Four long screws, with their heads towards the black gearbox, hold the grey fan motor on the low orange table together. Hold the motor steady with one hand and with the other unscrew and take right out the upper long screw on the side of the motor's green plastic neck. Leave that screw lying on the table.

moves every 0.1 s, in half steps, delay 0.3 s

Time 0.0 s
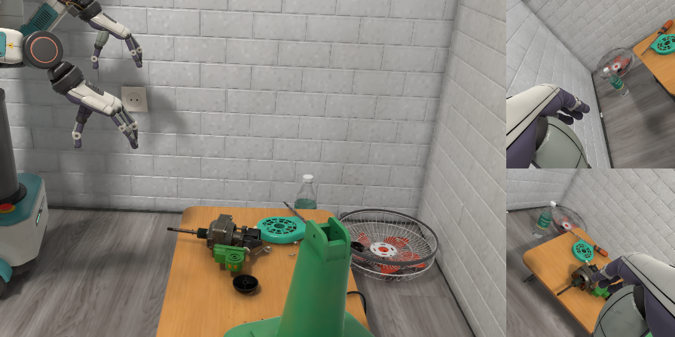C525 R427606510500600500598500521093t515490622i521603619m504605623r487605619l472601598e332537469 L412588604500600500402500479093t515510622i521397619m504395623r487394619l472399598e328588629

hold
R500504500 L500504500e507506512
R500514500e496520506 L500514500e518518529
R498528500e493538512 L500528500e517530525
R498538500500500502500e493546512 L498540500500500502500e505538510
R500548500e497550512 L498550500e496540504
R500552500e497548512 L500550500e494540504
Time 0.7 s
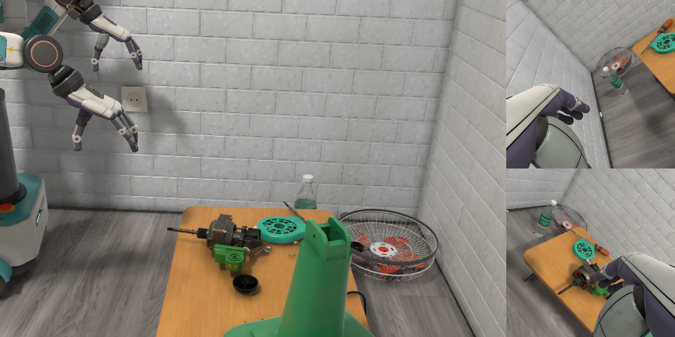C525 R426608510500600500598500521093t515490622i521603619m504605623r487605619l472601598e331539469 L412591604500600500402500479093t515510622i521397619m504395623r487394619l472399598e329590632

R498544500e495542510 L500544500e496540502
R500538500e496538508 L500538500e500540500
R500538502e498538508 L500538500e500540500
R500538500e498536508 L500538500e500540500
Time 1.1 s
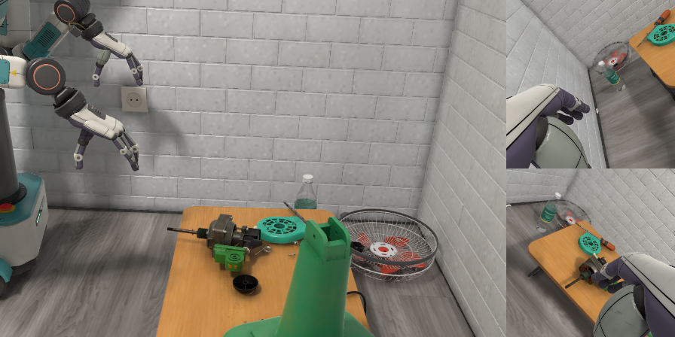C525 R426620509499600500598501521093t515490622i521603619m504605623r487605619l472601598e330551473 L412603604499600500402499479093t515510622i521397619m504395623r487394619l472398598e329600634

R500538500e498534508 L500538500e500540500
R498540500e498536508 L500540502e500540502
R500540500e497538510 L500540500e500540502
R500538500e498536508 L498538500e500538500
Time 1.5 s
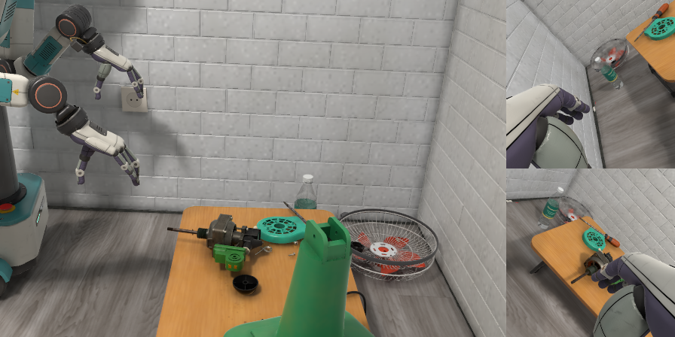C525 R426629510499600500598501521093t515490622i521603619m504605623r487605619l472601598e330559474 L412612604499600500402499479093t515510622i521397619m504395623r487394619l472399598e329609634

R500536500e498534508 L500536500e500538500
R500536500e497534510 L500534500e500538500
R502528500500500498500e498530508 L500528500e502538496
R502514500e496520506 L500516500500500498500e506530494
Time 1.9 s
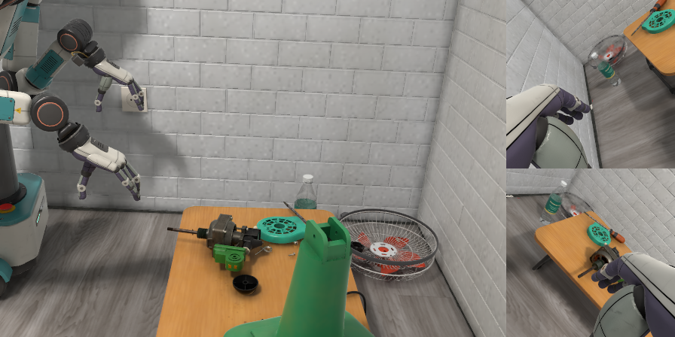C525 R426637510499600500598501521093t515490622i521603619m504605623r487605619l472601598e329566476 L412620604499600500402499479093t515510622i521397619m504395623r487394619l472398598e329616634

Re496510504 L500502500
R500498500
L500500500
hold
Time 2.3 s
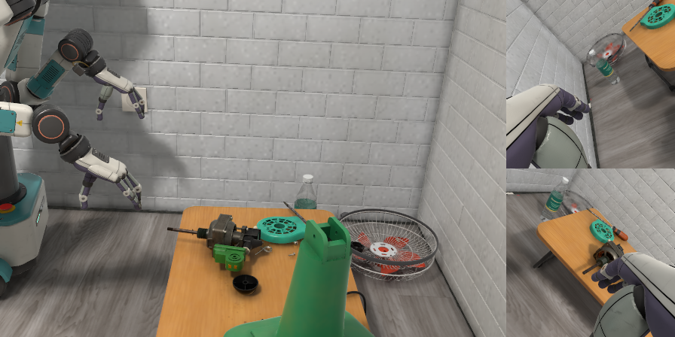C525 R427642509500600500598500521093t515490622i521603619m504605623r487605619l472601598e328572478 L412624604500600500402500479093t515510622i521397619m504395623r487394619l472399598e330624633

hold
R506500500500496500500t500503500i500498501m500497500r500497500l500498501
R516498501500490500500t500505501m500499500r500496500
R530496502500482500500t500519503i500491503m500495501l500498501
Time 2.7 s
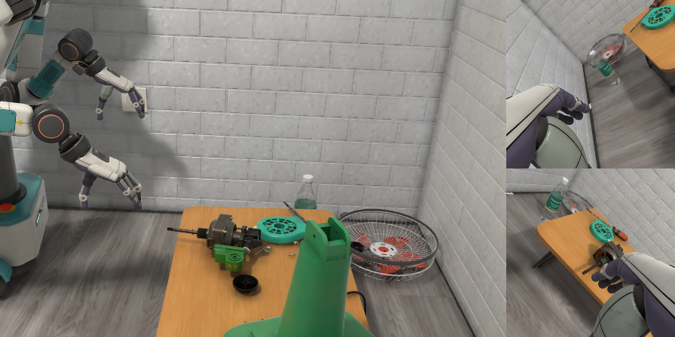C525 R427642510500600500598500521093t515490622i521603619m504605623r487605619l472601598e329572478 L412624604500600500402500479093t515510622i521397619m504395623r487394619l472399598e330624633

R542494500500476502500t500501500i500498501m500498500
R552492501500470502500t500508500i500496501m500496500
R554492503498468500500t500492498i500503499m500500499
R556492503498468500500
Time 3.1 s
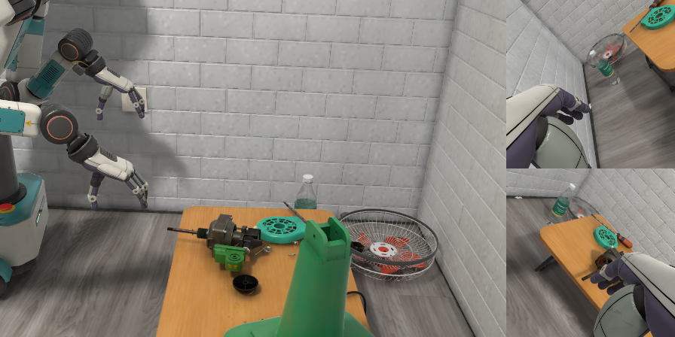C525 R432641510500600500595500531084t515501624i521598621m504602623r488601620l472599600e335570474 L412624604500600500402500479093t515510622i521397619m504395623r487394619l472399598e330624633

R554492501500468502500m500501500
R554492501500468502500
R556492501500466502500
R556494503500466502500
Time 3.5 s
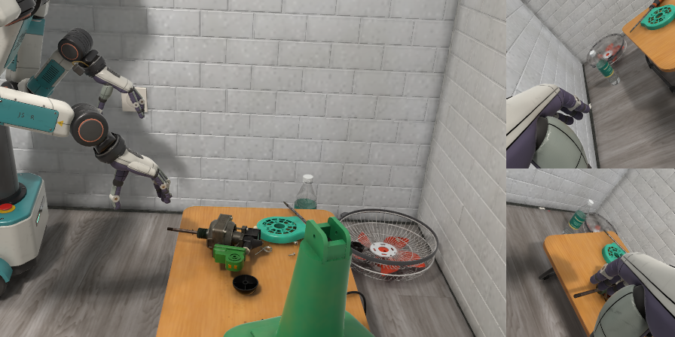C525 R444640510499600499585502553090t515496622i521600620m504601623r488601619l472599600e355560465 L412624604500600500402500479093t515510622i521397619m504395623r487394619l472398598e330624633

R558498503500468500500
R560502503498468500500
R560506501498468500500
R562508499498468500500
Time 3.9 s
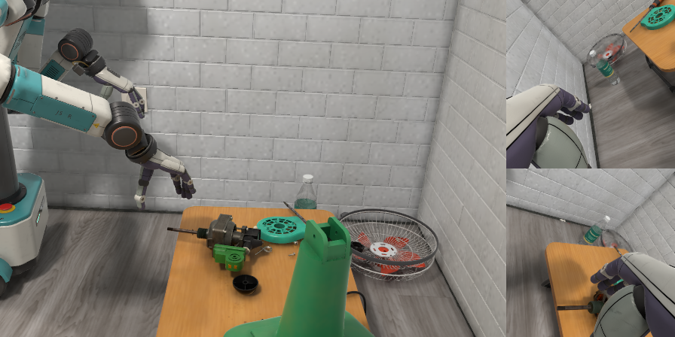C525 R458639511498600498566503575091t515494622i521600620m504601623r488601619l472599600e381549464 L412624604500600500402500479093t515510622i521397619m504395623r487394619l472399598e330624633

R562510501498468502500
R562510505498466502500
R562510505500466500500
R560510503500470500500
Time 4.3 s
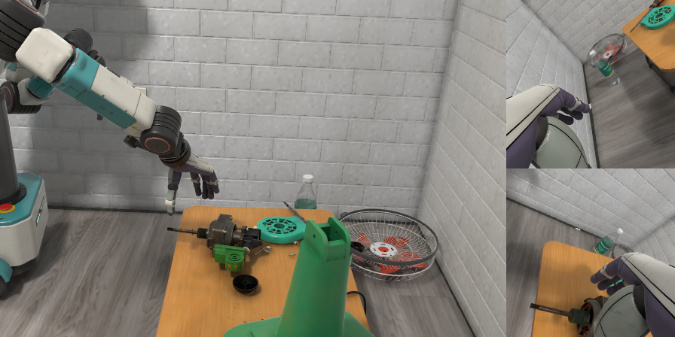C525 R470640511498600495549505587091t515494622i521600620m504601623r487601619l472599600e401540469 L412624604500600500402500479093t515510622i521397619m504395623r487394619l472398598e330624633

R552508503498472500500
R538506504498480498500
R522504501500488498500
R510500499
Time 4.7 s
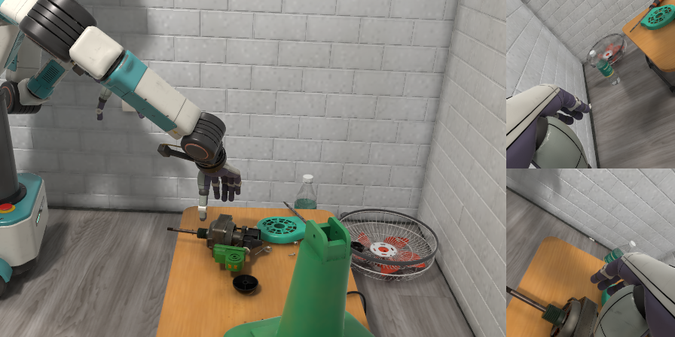C525 R483643511498600494526506596091t515494622i521600620m504601623r487601619l472599600e419542479 L412624604500600500402500479093t515510622i521397619m504395623r487394619l472398598e330624633

hold
hold
hold
hold
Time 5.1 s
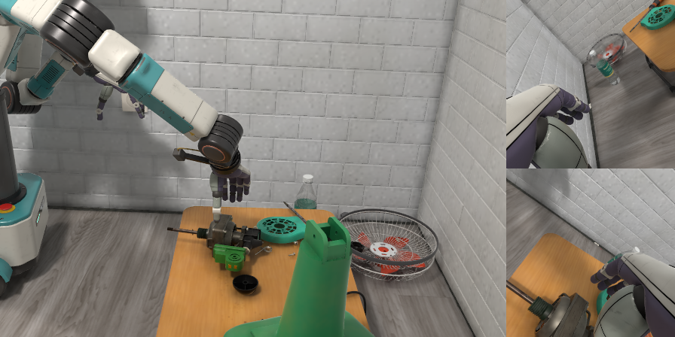C525 R488644512499600494518506598091t515494622i521600620m504601623r487601619l472599600e425545485 L412624604500600500402500479093t515510622i521397619m504395623r487394619l472398598e330624633

hold
hold
R498498500
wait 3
R500504500
R500512500
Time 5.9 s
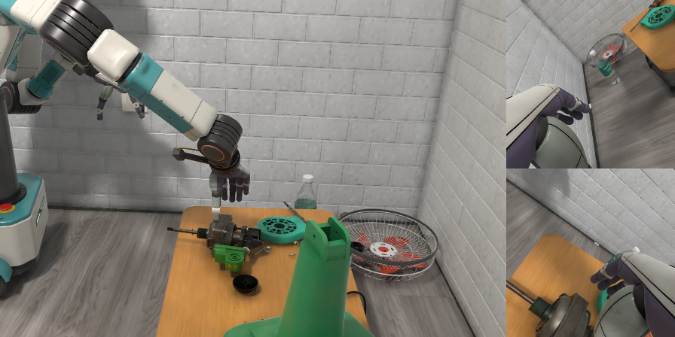C525 R488644512499600494518506598091t515494622i521600620m504601623r487601619l472599600e425544484 L412624604500600500402500479093t515510622i521397619m504395623r487394619l472398598e330624633

R500524500
R500534500
R500536500
R498530500e517514517
R498518502e515500515
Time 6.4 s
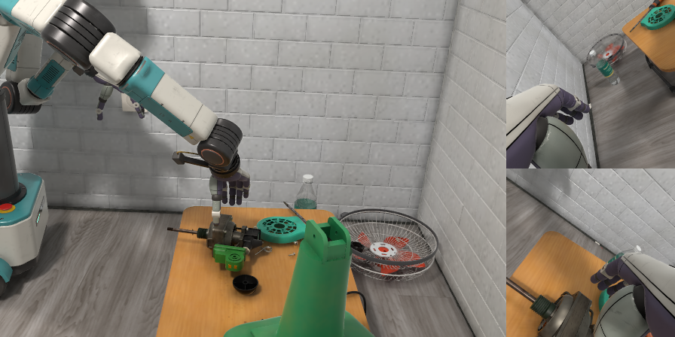C525 R488647512499600494518506598091t515494622i521600620m504601623r487601619l472599600e426546485 L412624604500600500402500479093t515510622i521397619m504395623r487394619l472399598e330624633

R500506502498500500500e508498508
hold
hold
hold
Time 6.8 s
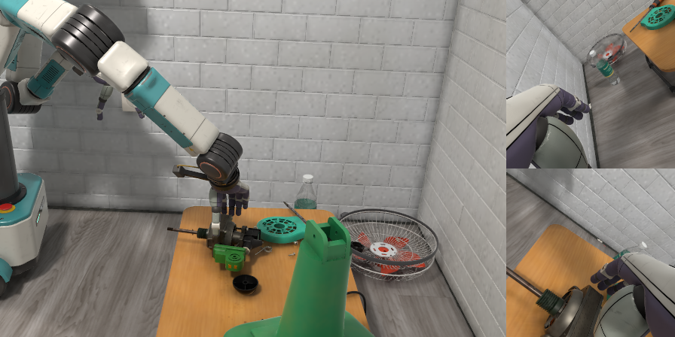C525 R488653512499600494518506598091t515494622i521600620m504601623r487601619l472599600e429549489 L412624604500600500402500479093t515510622i521397619m504395623r487394619l472398598e330624633

hold
R500498500t500501500i500502500m500499500r500499500l500501499
Rt500504500i500499500m500495500r500495500l500499501
hold
Rt500504500m500495500r500496500
Rt500504500m500495500r500496500l500499501
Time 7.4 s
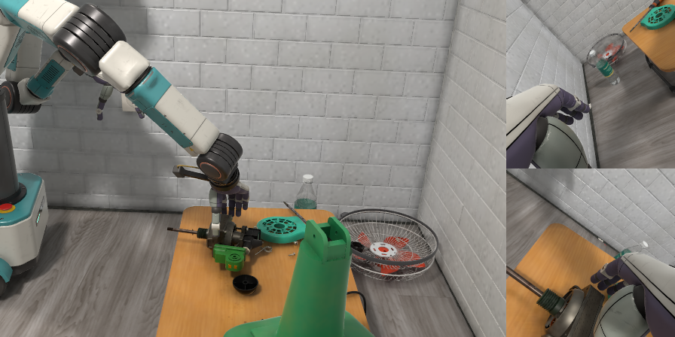C525 R488653512499600493518507598092t515494622i521601620m504601623r488601620l472599599e429549489 L412624604500600500402500479093t515510622i521397619m504395623r487394619l472399598e330624634

Rt500504500i500498501m500495500r500496500l500497502
Rt500504500i500494502m500495500r500496500
Rt500499500i500495502m500495500r500496500l501496502
Ri500499500m500499500r500496500l501496502
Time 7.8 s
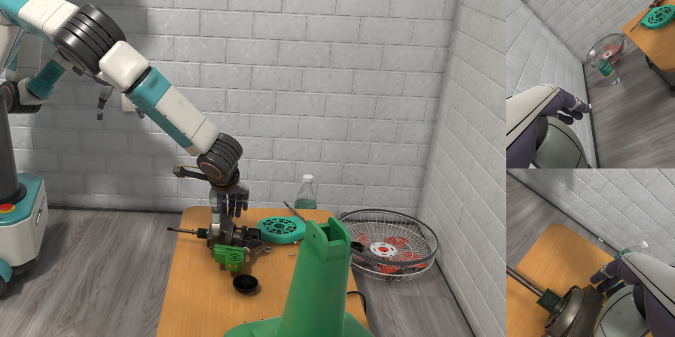C525 R488653512499600493518507598083t515499622i521599620m504595623r488595620l472598600e429549489 L412624604500600500402500479093t515510622i521397619m504395623r487394619l472398598e330624634

Ri500499500r500496500l500496502
Ri500496501m500501500r500495500l500496502
Ri500497501r500495500l500496502
Ri500497501r500495500l500496501
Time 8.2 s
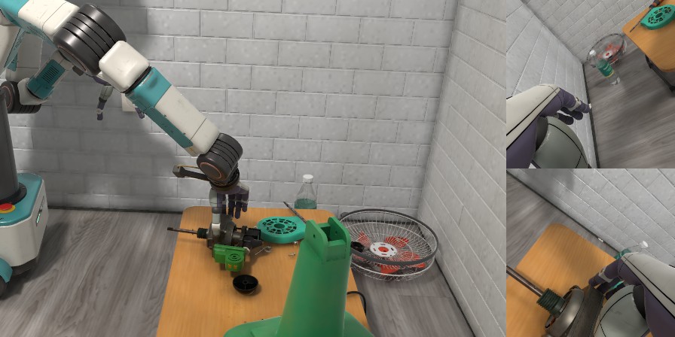C525 R488653512499600493518507598079t515499622i521594622m504591623r488590620l472593603e429549489 L412624604500600500402500479093t515510622i521397619m504395623r487394619l472399598e330624634

Rt500501500i500501500r500501500l500499501
Rt501520500i500491501m500494500r500503500
Rt502538495i499481501m500489499
Rt503550489i499474500m500485498
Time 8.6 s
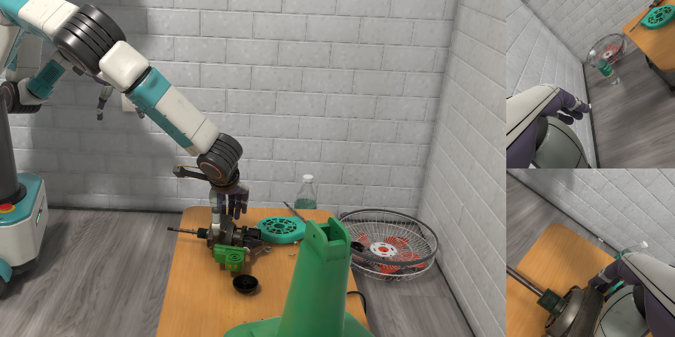C525 R488653512499600493518507598078t515499622i521592622m504592623r488584620l472588605e429549489 L412624604500600500402500479093t515510622i521397619m504395623r487394619l472399598e330624634

Ri499474500m500485498
Rt504550487i499470500m500480498r500498500l500498501
Rr500496500l500496501
Ri500469499
hold
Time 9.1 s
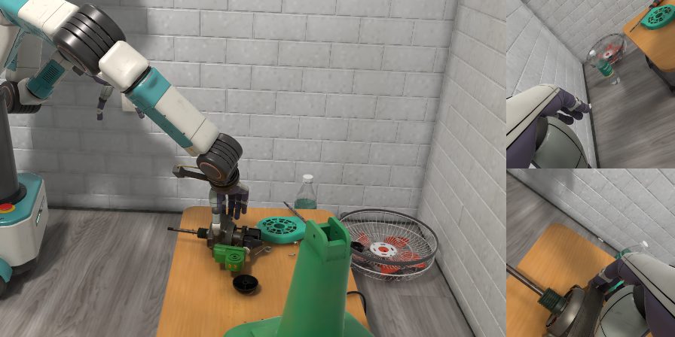C525 R487653512499600493518507598072t515504623i521591622m504591623r488587620l472588605e429549489 L412624604500600500402500479093t515510622i521397619m504395623r487394619l472399598e330624634

hold
Rt501527497i500485501m500490499
Rt500499500i499500500m500499500
Ri499500500m501500500r500501500l500501500
Rt500499500i499500500m501500500r500502500l500502500
Rt501500500m500501500r500503500
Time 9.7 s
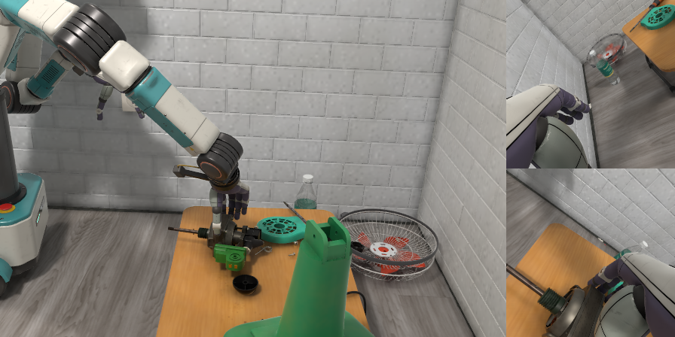C525 R488653512499600493518507598073t515504623i522591622m503591623r488583620l472584606e429549489 L412624604500600500402500479093t515510622i521397619m504395623r487394619l472398598e330624634

Rt501500500i499500500l500502499
Rt501496499i500504499m500504500r500505500l500504498
Rt501492499i501508498m500507500r500512500l500506498
Rt500493499i501509497m500508499r500510500l501507497
Rt500497500i501504499m500505500r500508500l500508497
Ri500499500m500501500r500505500l500506497
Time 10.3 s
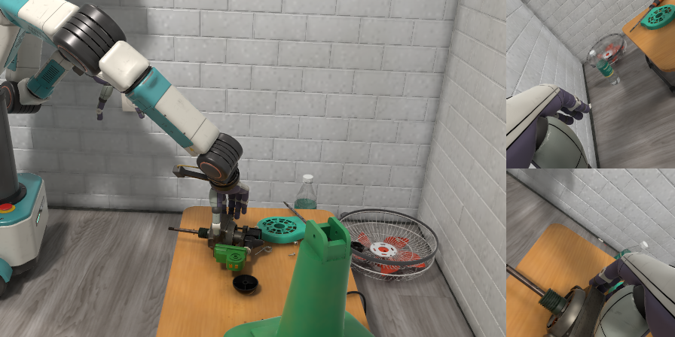C525 R487653512499600493518507598079t515500623i520594622m504594623r488587620l472588605e429549489 L412624604500600500402500479093t515510622i521397619m504395623r487394619l472398598e330624634

Rt500501500
hold
hold
R500494500
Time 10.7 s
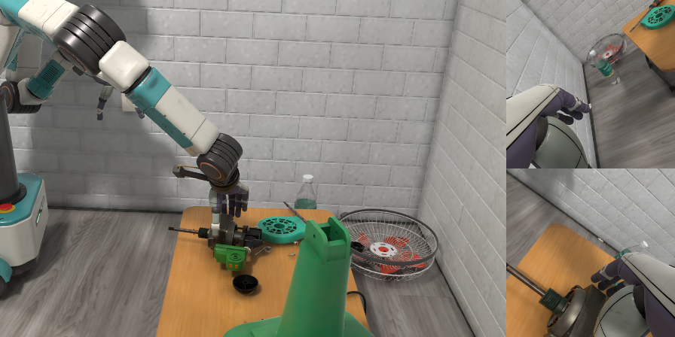C525 R487653512499600493518507598091t515494622i521600620m504601623r488599620l472597601e429549489 L412624604500600500402500479093t515510622i521397619m504395623r487394619l472398598e330624634

R500486500
R500472500
R500454500
R500440500
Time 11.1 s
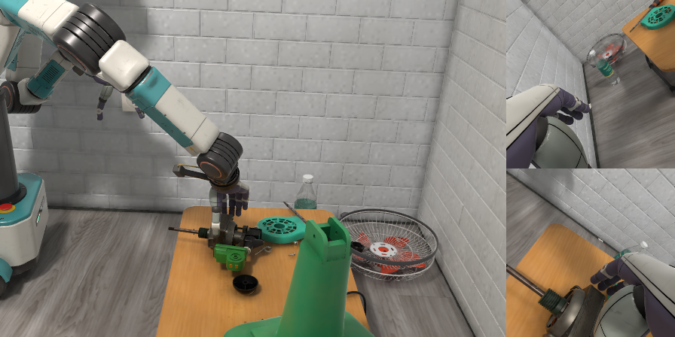C525 R488653512499600493518507598090t515495622i521599620m504600623r488600620l472598600e429549489 L412624604500600500402500479093t515510622i521397619m504395623r487394619l472398598e330624634

R500432500
R500432498
R500436500
R500450500
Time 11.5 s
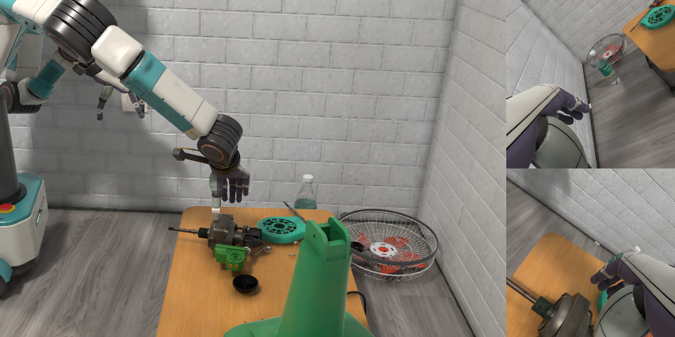C525 R488642512499600493518507598090t515495622i521599620m504600623r488600620l472598600e426543486 L412624604500600500402500479093t515510622i521397619m504395623r487394619l472398598e330624634

R500466500
R500482500e492498494
Re496506496
hold
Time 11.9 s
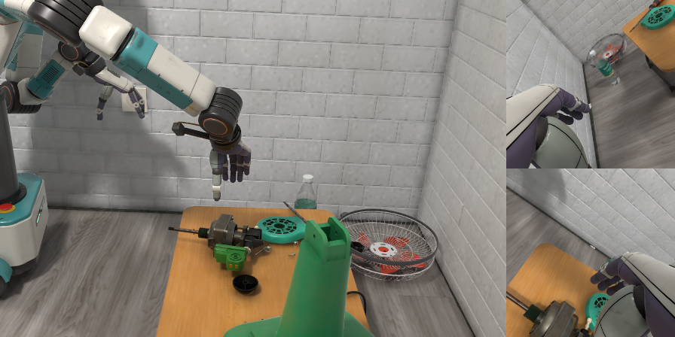C525 R488630512499600493518507598090t515495622i521599620m504600623r488600620l472598600e422536482 L412624604500600500402500479093t515510622i521397619m504395623r487394619l472398598e330624634

R500498500
hold
hold
hold
hold
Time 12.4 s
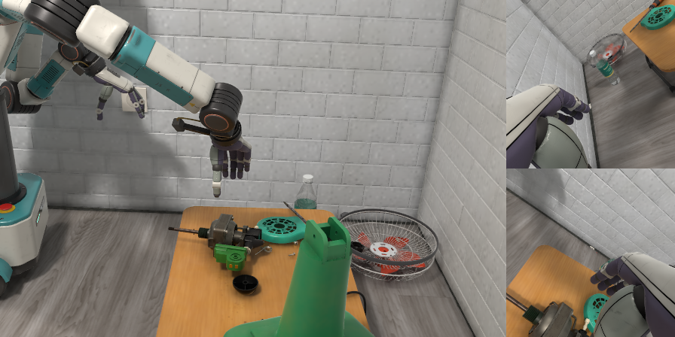C525 R488628512499600493518507598090t515495622i521599620m504600623r488600620l472598600e421536481 L412624604500600500402500479093t515510622i521397619m504395623r487394619l472399598e330624634

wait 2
R500498500
R500494496
R501488486498500498500
R499484474496502498500
R496478464496502498500
R494472454496504496500
R491468443494504496500
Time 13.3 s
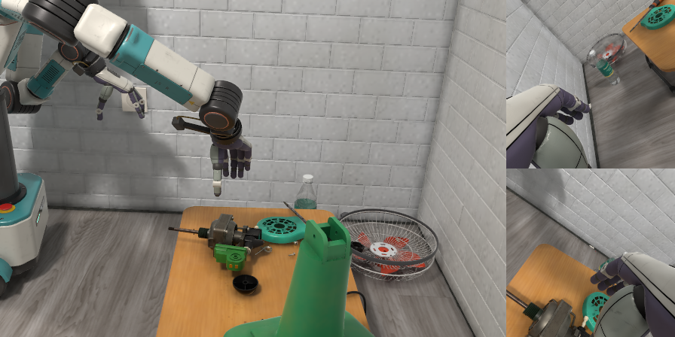C525 R488627510500600492518508598090t515495622i521599620m504600623r488600620l472598600e420535481 L412624604500600500402500479093t515510622i521397619m504395623r487394619l472399598e330624634

R487466437494504498500
R484466433494506498500
R478468431494508496500
R474472430494508496500
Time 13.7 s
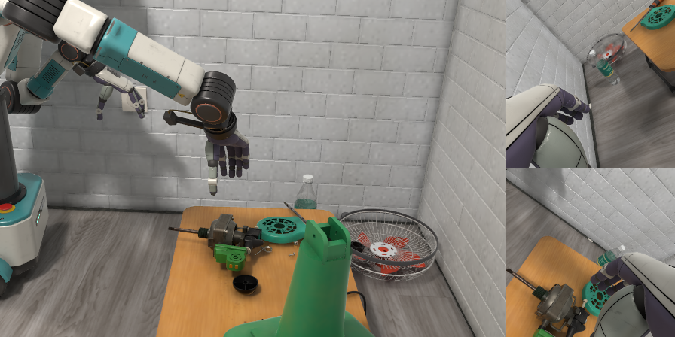C525 R487621498502599489521511597090t515495622i521599620m504600623r488600620l472598600e414534476 L412624604500600500402500479093t515510622i521397619m504395623r487394619l472398598e330624634

R468478432496508498500e449512475
R463486434498508500500
R461494442498510500500
R461506452498510502500e451544483
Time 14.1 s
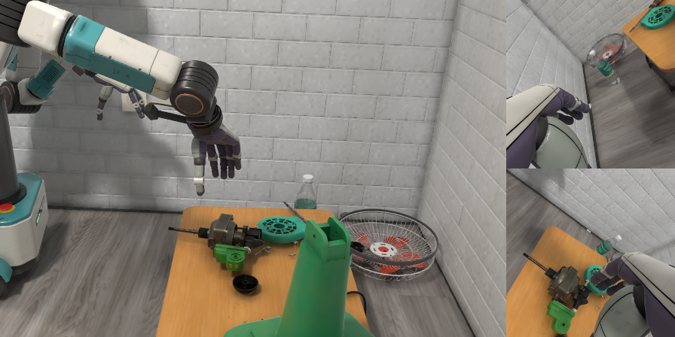C525 R481614481504599485528514595090t515495622i521599620m504600623r488600620l472598600e400536469 L412624604500600500402500479093t515510622i521397619m504395623r487394619l472399598e330623634

R464512464502508502500e456554490
R467522476504506502500e466562494
R472528491504504504500e474566501
R482534507504502504500e483576509
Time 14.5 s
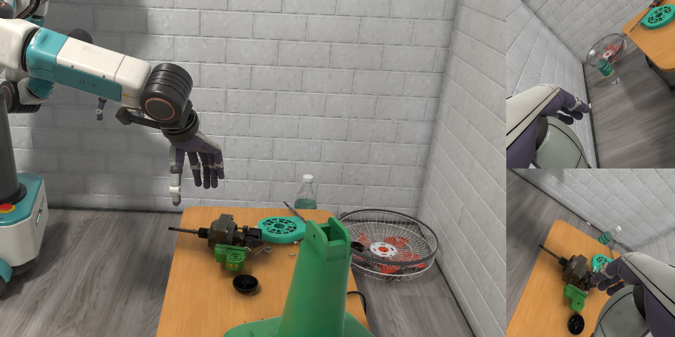C525 R473614471503599484534514593090t515495622i521599620m504600623r488600620l472598600e392542466 L412625604500600500402500479093t515510622i521397619m504395623r487394619l472399598e330623634

R491542520506500504500e491578516
R500538532506498502500e503574520
R508534542506498504500e513570525
R517532553506496504500e522568531
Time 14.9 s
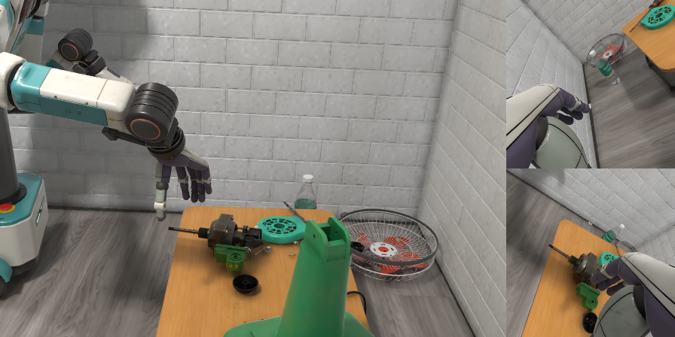C525 R468621470500599488536512593090t515495622i521599620m504600623r488600620l472598600e385557466 L412624604500600500402500479093t515510622i521397619m504395623r487394619l472399598e330624633

R525526559506492502500e530564536
R531518566504492500500e536558538
R534512568504492500500e540550540
R536506568502490500500e542540540
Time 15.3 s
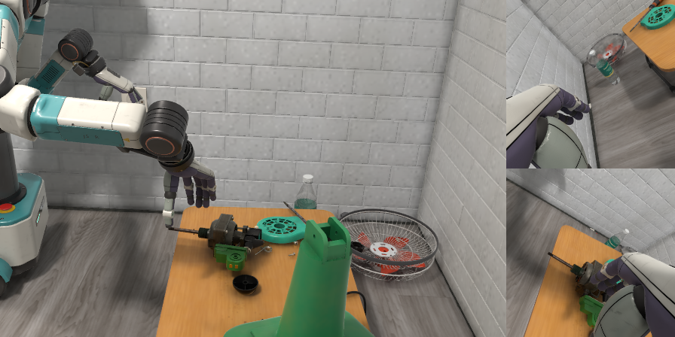C525 R470629480497600492533508594090t515495622i521599620m504600623r488600620l472598600e388573471 L412624604500600500402500479093t515510622i521397619m504395623r487394619l472398598e330624634

R537500566502490500500e544534540
R537494562500492498500e542528538
R533490556500492498500e538520536
R529488550500492498500e534514532
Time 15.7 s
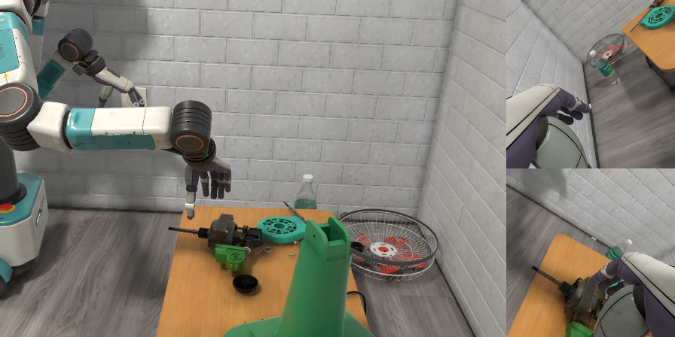C525 R479632497497600494525506597090t515495622i521599620m504600623r488600620l472598600e399586482 L412624604500600500402500479093t515510622i521397619m504395623r487394619l472399598e330624633

R524490541500494498500e529510526
R518490531498496498500e521508519
R513490523e515504515
R507494514500498500500
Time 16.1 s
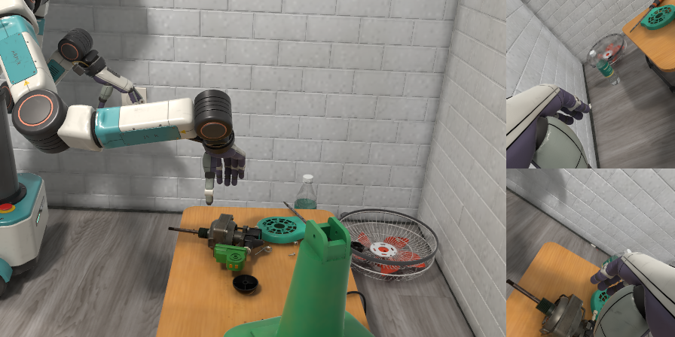C525 R485630508498600494520507598090t515495622i521599620m504600623r488600620l472598600e405589488 L412624604500600500402500479093t515510622i521397619m504395623r487394619l472398598e330624634

hold
hold
hold
hold
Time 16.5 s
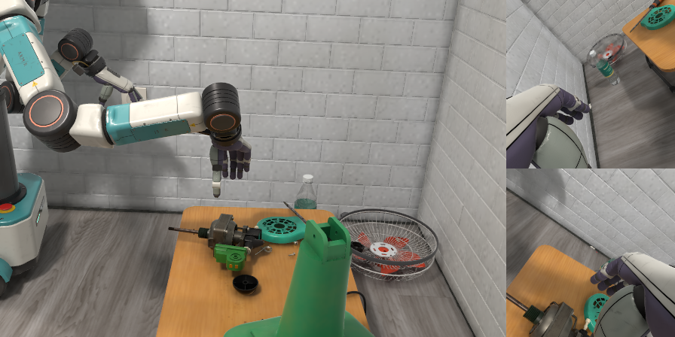C525 R488628512498600493518507598090t515495622i521599620m504600623r488600620l472598600e409590492 L412624604500600500402500479093t515510622i521397619m504395623r487394619l472398598e330624634

hold
R500498500
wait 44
R500508500
R500522500
R500544500
R500562500
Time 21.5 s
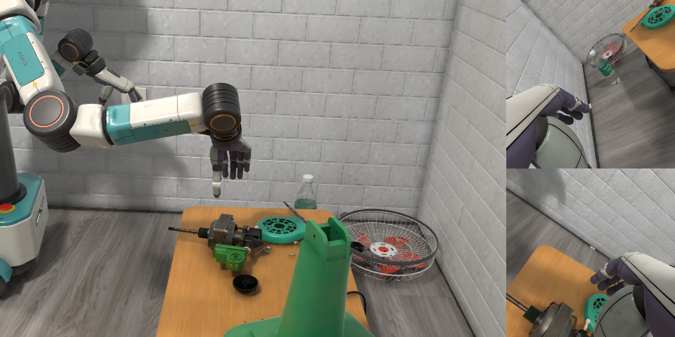C525 R488629512499600493518507598090t515495622i521599620m504600623r488600620l472598600e409590492 L412624604500600500402500479093t515510622i521397619m504395623r487394619l472399598e330624634

R502572500
R502572500
R500560498
R500548500
